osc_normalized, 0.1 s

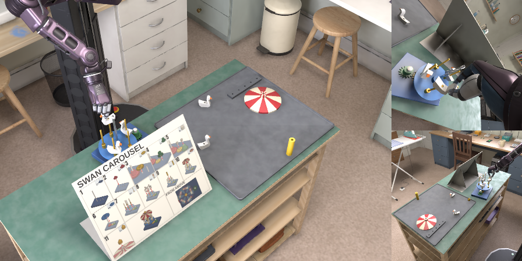R 184 -536 987, -10 -12 -99, 69 -72 1, 4, tips 13 28 105, 13 52 106, 6 38 54, -8 36 48, -18 35 43. Base. Camera 698 -1653 2197, -11 67 -74, 99 17 0

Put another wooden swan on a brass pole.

[0.000, 0.001, -0.070, 0.000, 0.000, 0.000, 1.00, 0.000, 0.000, 0.000, 0.000, 0.000, 0.000, 0.000, 0.000, 0.000, 0.000, 0.000, 0.000, 0.000, 0.000, 0.000, 0.000, 0.000, 0.000]
